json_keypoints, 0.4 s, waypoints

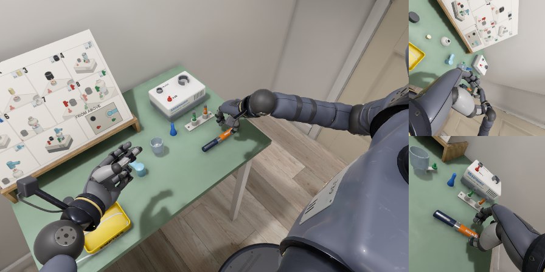R 483 -209 49, 0 0 -100, 99 -14 0, 36, tips 15 23 124, 23 74 125, 6 74 125, -10 40 66, -22 39 59. L 477 147 291, 0 -99 14, -71 10 69, 52, tips 15 -13 124, 24 -80 125, 7 -80 125, -9 -40 66, -21 -39 60. Base. Camera 136 288 786, 41 -45 -80, -73 -68 1
{"right": {"points": [482.9, -209.0, 169.2, 455.5, -205.6, 49.1, 510.7, -213.2, 49.2], "thumb": [15.4, 23.2, 123.9], "index": [23.5, 73.8, 124.9], "middle": [6.5, 74.1, 124.6], "ring": [-10.1, 40.0, 65.5], "little": [-21.6, 38.8, 59.4]}, "left": {"points": [477.0, 266.3, 274.1, 450.9, 151.1, 315.7, 502.4, 143.9, 265.6], "thumb": [15.2, -13.0, 124.4], "index": [23.6, -79.8, 125.4], "middle": [6.6, -80.5, 125.3], "ring": [-9.5, -39.9, 66.4], "little": [-21.4, -39.1, 59.8]}, "base": [0.0, 0.0, 0.000]}

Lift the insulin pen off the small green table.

{"right": {"points": [483.9, -208.0, 130.0, 455.2, -204.0, 10.0, 512.6, -211.6, 10.0], "thumb": [15.4, 20.4, 124.8], "index": [23.5, 73.6, 125.9], "middle": [6.3, 73.0, 125.6], "ring": [-10.2, 40.1, 66.0], "little": [-20.4, 38.8, 59.3]}, "left": {"points": [477.1, 266.3, 273.9, 451.1, 151.0, 315.6, 502.4, 143.9, 265.5], "thumb": [15.3, -12.8, 124.4], "index": [23.9, -79.7, 125.4], "middle": [6.8, -80.3, 125.4], "little": [-20.8, -38.6, 59.4]}}
